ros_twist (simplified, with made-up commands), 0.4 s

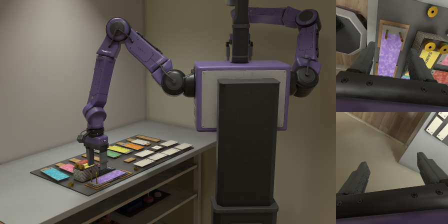R 483 -76 462, 0 0 -100, 0 100 0, 94. L 74 557 94, 0 0 -100, 63 78 0, 64. Base. Camera -1448 280 678, 97 -1 -24, -1 -100 -1

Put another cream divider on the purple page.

right_twist: {linear: {x: 0.000, y: 0.000, z: 0.000}, angular: {x: 0.00, y: 0.00, z: 0.00}}
right_gripper: {position: 0.094}
left_twist: {linear: {x: 0.179, y: -0.148, z: -0.007}, angular: {x: 0.00, y: 0.00, z: 0.00}}
left_gripper: {position: 0.064}
cmd_vel: {linear: {x: 0.000, y: 0.000}, angular: {z: 0.000}}
